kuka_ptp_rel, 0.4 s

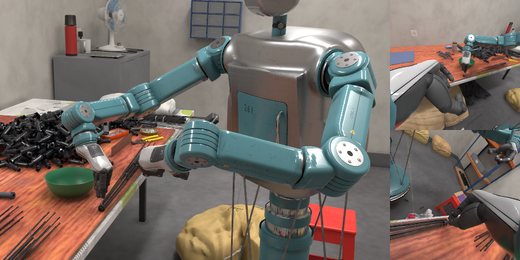R joints 64 31 -50 70 88 -78 -69, 559 -171 52, 0 0 -100, -5 100 0, 0, tips 12 41 124, 19 48 125, 6 45 64. L joints 66 33 -44 79 105 -76 -6, 531 102 193, -52 -48 -71, -65 76 -3, 24, tips 16 -20 107, 16 -75 108, 6 -43 74. Torso joints 209. Camera 1037 902 553, -57 -78 -26, -81 58 4

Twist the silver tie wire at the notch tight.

R: PTP_REL {A1 -7.55, A2 6.64, A3 1.87, A4 17.02, A5 -14.31, A6 14.22, A7 35.77}
R: GRIP(18.8)
R: SET_thumb({thumb_x 1.0, thumb_y -12.3, thumb_z -0.6})
R: SET_index({index_x -2.9, index_y 14.2, index_z -0.3})
R: SET_middle({middle_x 0.0, middle_y -1.1, middle_z 8.3})
L: PTP_REL {A1 -0.02, A2 0.02, A3 0.02, A4 -0.03, A5 0.03, A6 -0.01, A7 -0.05}
L: GRIP(24.9)
